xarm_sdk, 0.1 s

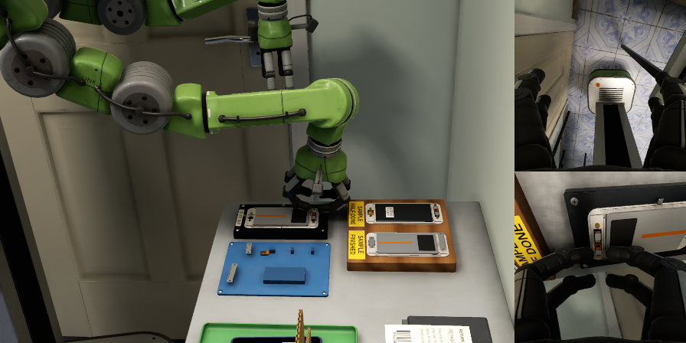R 560 -148 30, -10 27 -96, -97 20 16, 11, tips 18 -14 130, 18 14 131, -18 14 131, -18 -14 131. L 529 115 168, 0 0 -100, 0 -100 0, 126, tips 18 74 147, 18 -74 147, -18 -74 147, -18 74 147. Camera 406 -1282 780, 4 86 -51, 99 -9 -8
right.set_servo_cartesian([560.3, -148.0, 29.8, 170.7, 14.1, -103.9])
right.set_gripper_position(77)
right.move_thumb(18.4, -13.6, 130.3)
right.move_index(18.4, 13.8, 131.0)
right.move_middle(-18.4, 13.8, 130.6)
right.move_ring(-18.4, -13.8, 130.7)
left.set_servo_cartesian([528.6, 115.0, 167.6, -180.0, 0.1, 0.0])
left.set_gripper_position(850)
left.move_thumb(18.4, 74.0, 146.6)
left.move_index(18.4, -74.1, 146.5)
left.move_middle(-18.4, -74.1, 146.5)
left.move_ring(-18.4, 74.1, 146.5)

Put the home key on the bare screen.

right.set_servo_cartesian([558.6, -150.7, 33.4, 170.8, 13.9, -106.4])
right.set_gripper_position(92)
right.move_thumb(18.4, -15.2, 131.2)
right.move_index(18.4, 13.9, 131.0)
right.move_middle(-18.4, 15.4, 130.5)
right.move_ring(-18.4, -15.3, 130.7)
left.set_servo_cartesian([528.5, 115.1, 167.7, -180.0, 0.0, 0.0])
